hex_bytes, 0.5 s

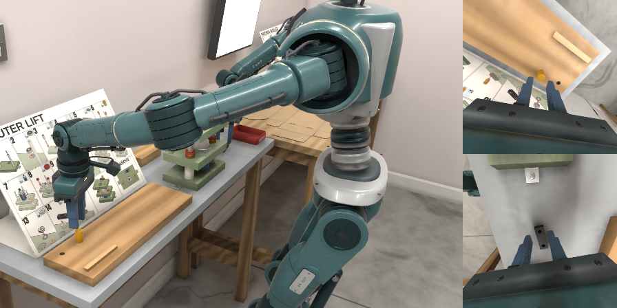R 22 666 1535, 0 100 1, -96 0 27, 32. L -305 628 936, -1 100 0, -12 0 -99, 27. Base. Camera 687, 3 43 90, 100 -7 0

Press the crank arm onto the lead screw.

7FF8048F4800800800B60800800800800800800C06800800800
